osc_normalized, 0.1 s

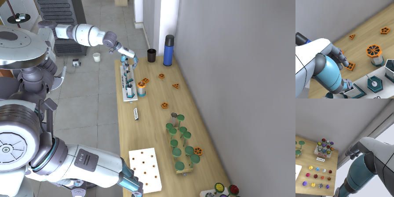R 404 -499 1448, 0 0 -100, 96 -27 0, 119, tips 21 -14 152, 30 130 154, 6 130 155. L 516 518 1030, 1 0 -100, -100 -1 -1, 40, tips 21 -28 153, 34 -88 155, 9 -89 154. Base. Camera 473 -688 1931, 10 68 -72, 99 -15 0

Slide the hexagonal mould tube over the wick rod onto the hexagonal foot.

[0.000, 0.000, 0.000, 0.000, 0.000, 0.000, -1.00, 0.000, 0.000, 0.000, 0.000, 0.000, 0.000, 0.000, 0.000, 0.000, 0.075, -0.130, -0.011, -0.001, -0.008, 0.020, 0.01, 0.000, 0.014, 0.000, -0.001, -0.015, 0.001, 0.000, -0.016, 0.001, 0.000, 0.000, 0.000]
